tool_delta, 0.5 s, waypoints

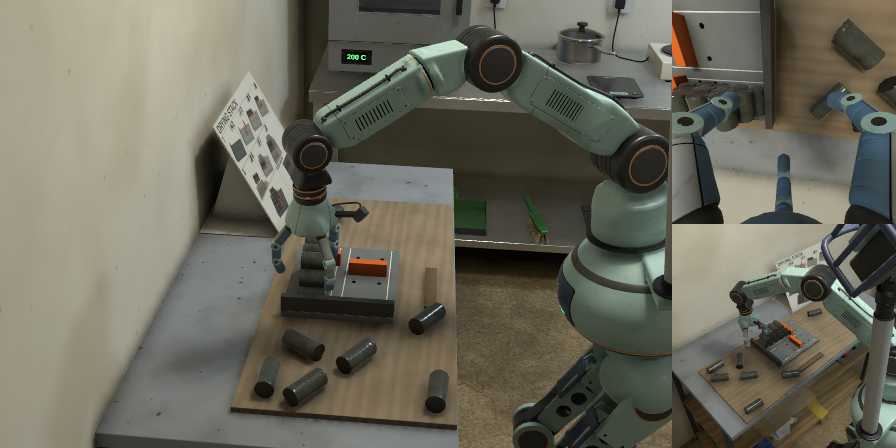R -25 844 1524, 6 99 10, -56 12 -82, 107, tips 0 -62 146, 53 31 146, -54 31 147. Base. Camera 993, 1 44 90, 100 -2 0

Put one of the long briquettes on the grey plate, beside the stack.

R532559558498502518501t500500500i500500500m500500500
